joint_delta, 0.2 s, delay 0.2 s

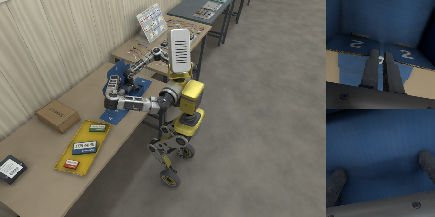R joints 95 9 -107 83 -83 74 -111, 449 12 15, 1 0 -100, -6 100 0, 110. L joints 109 40 -113 103 -78 76 -29, 442 169 76, 1 -1 -100, -100 -4 -1, 8. Torso joints 320. Base. Camera -373 1042 1199, 31 -62 -72, -88 -47 3

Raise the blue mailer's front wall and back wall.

R524516519512523526492501 L486494492490492491496504 T499 B500500500
